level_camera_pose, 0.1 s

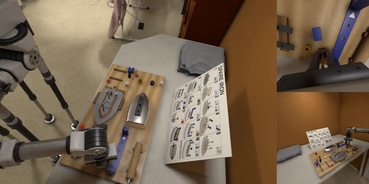R -89 714 176, 0 100 0, 98 0 20, 21. Base. Camera 752, 6 80 60, 100 -7 0
R478678294500600500598500520021 B500500500

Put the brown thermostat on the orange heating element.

R478675295500600500598500519011
